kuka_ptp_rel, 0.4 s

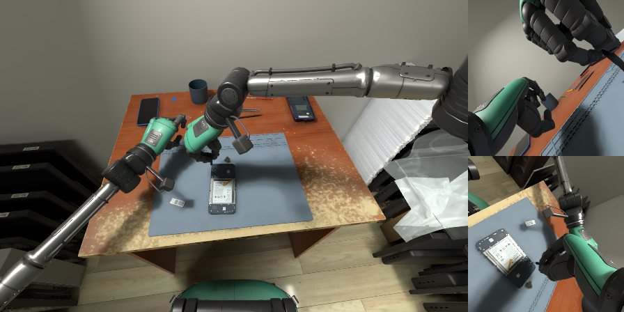R joints 100 22 -103 96 96 -50 -37, 457 66 846, 21 -14 -97, -22 96 -19, 0, tips 16 36 125, 21 49 123, 4 52 123, -9 33 67, -19 34 62. L joints 9 39 -22 106 -19 -3 46, 574 161 824, 74 -24 -63, -53 37 -76, 11, tips 17 -29 106, 18 -65 108, 7 -44 74, -10 -40 66, -21 -39 60. Torso joints 218. Base. Head 0 44. Camera 148 0 1259, 60 0 -80, 0 -100 0

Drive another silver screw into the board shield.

R: PTP_REL {A1 2.03, A2 -0.18, A3 -2.06, A4 2.32, A5 -6.34, A6 2.03, A7 16.16}
L: PTP_REL {A1 0.02, A2 0.06, A3 0.01, A4 0.05, A5 0.03, A6 -0.03, A7 0.03}
L: GRIP(11.1)
